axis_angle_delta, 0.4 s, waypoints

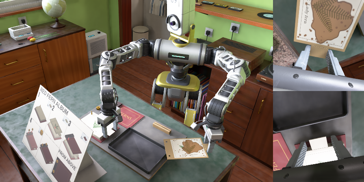R 591 -244 882, 0 1 -100, 92 -39 0, 60. L 603 211 926, 0 0 -100, -95 -33 0, 39. Base. Camera 1417 113 1718, -80 -22 -56, -27 96 1

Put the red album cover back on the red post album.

right position: -0.7 -0.3 2.3; rotation: 0.00 -0.01 1.00 3.5
left position: 0.0 0.0 0.0; rotation: -0.61 -0.79 -0.01 0.1; gripper: 3.0
base: 0.0 0.0 0.0
